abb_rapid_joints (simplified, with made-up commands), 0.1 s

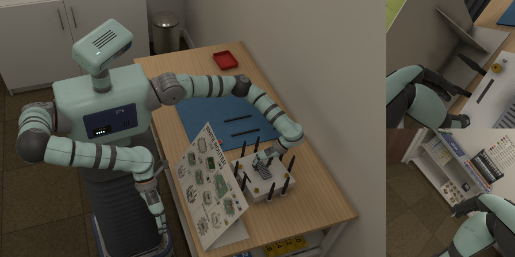R joints 124 33 -101 99 -120 77 -105, 477 42 349, 0 0 -100, 100 0 0, 81, tips 13 -10 103, 18 89 104, 3 90 105. L joints 2 81 -7 73 155 -112 -81, 307 543 150, 7 -2 -100, 14 99 -1, 33, tips 13 -16 104, 18 -62 105, 3 -62 105. Torso joints 322. Base. Camera 1042 -99 1405, -61 27 -74, 38 92 2
T_ROB_R: MoveAbsJ [123.7,32.5,-101.2,99.2,-120.2,76.8,-105.0], v10, fine, tool0;
T_ROB_R: g_MoveTo 80.6;
T_ROB_R: Set_thumb [12.6,-10.3,103.3];
T_ROB_R: Set_index [17.8,89.0,104.3];
T_ROB_R: Set_middle [3.4,89.6,105.3];
T_ROB_L: MoveAbsJ [1.6,80.6,-7.4,73.3,155.4,-111.9,-81.4], v10, fine, tool0;
T_ROB_L: g_MoveTo 33.1;
T_ROB_L: Set_thumb [13.0,-16.3,104.3];
T_ROB_L: Set_index [17.8,-61.8,105.2];
T_ROB_L: Set_middle [3.2,-62.2,105.4];
Set_torso [322.3];
Set_base [0.0,0.0,0.0];

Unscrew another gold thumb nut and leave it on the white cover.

T_ROB_L: MoveAbsJ [5.6,77.3,-9.1,75.4,148.8,-103.4,-75.0], v300, fine, tool0;
T_ROB_L: g_MoveTo 33.4;
T_ROB_L: Set_thumb [13.2,-16.1,104.3];
T_ROB_L: Set_index [17.8,-62.1,105.5];
T_ROB_L: Set_middle [3.2,-62.4,105.4];
Set_base [-0.1,0.0,0.0];
